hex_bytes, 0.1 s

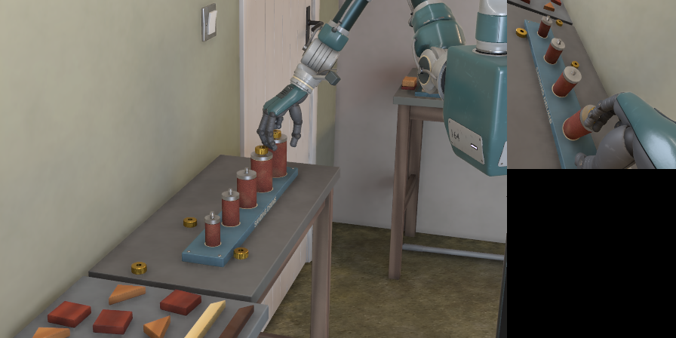R 66 622 1913, 0 100 0, -92 0 -40, 38, tips 15 17 124, 23 70 125, 5 71 125, -10 40 66, -22 39 60. Base. Camera 752, 0 34 94, 100 0 0

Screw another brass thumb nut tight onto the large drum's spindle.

8498537FC8008008008D380080080080181280680380E7FD800800800800800800800800800
